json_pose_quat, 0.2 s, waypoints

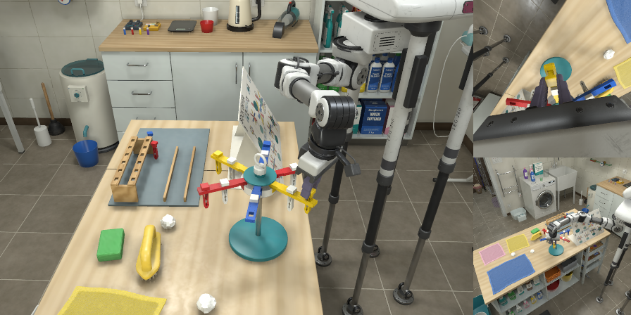R 601 513 1120, 10 -14 -98, 82 58 0, 19. Base. Camera 956 1211 1741, -21 -80 -57, -97 26 -1
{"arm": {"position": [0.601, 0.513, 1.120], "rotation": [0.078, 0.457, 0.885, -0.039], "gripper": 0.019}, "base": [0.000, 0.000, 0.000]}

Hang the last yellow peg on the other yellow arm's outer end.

{"arm": {"position": [0.601, 0.513, 1.110], "rotation": [0.078, 0.457, 0.885, -0.038], "gripper": 0.000}}
